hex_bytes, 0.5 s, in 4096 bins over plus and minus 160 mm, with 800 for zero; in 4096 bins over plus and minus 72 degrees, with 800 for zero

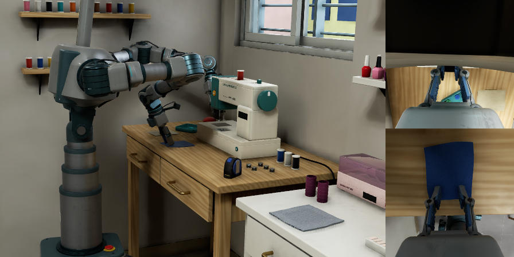R -92 535 2301, 37 91 17, 41 0 -91, 35. L 116 429 2458, 17 90 -40, -91 -1 -41, 18. Camera 556, 0 20 98, 100 -2 0

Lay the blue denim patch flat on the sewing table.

8047FF8117FB7FB7FF713800800800800800800FFF
